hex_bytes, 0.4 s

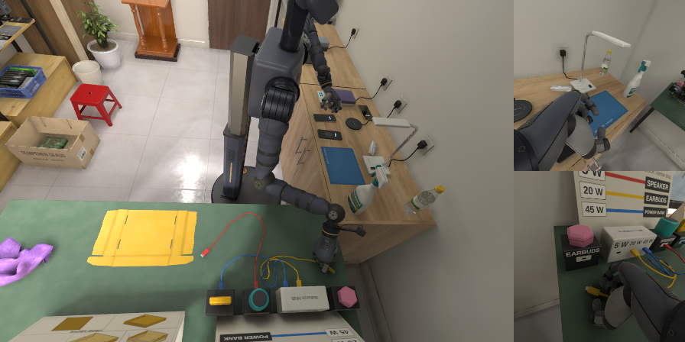R 403 904 217, 36 89 -28, -60 -1 -80, 16, tips 17 26 106, 18 69 107, 7 44 74, -10 40 66, -21 39 60. L 481 757 957, -26 64 -72, -94 0 34, 13, tips 18 -27 106, 17 -67 108, 6 -44 74, -10 -40 66, -21 -39 60. Base. Camera 917, 10 81 58, 99 -13 0

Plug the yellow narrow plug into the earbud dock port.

8048388EA80F7FE7DFD69800800800800800800800800800800800800800800800800800800800800800DD0800800800800800800800800800800800800800800800800800800
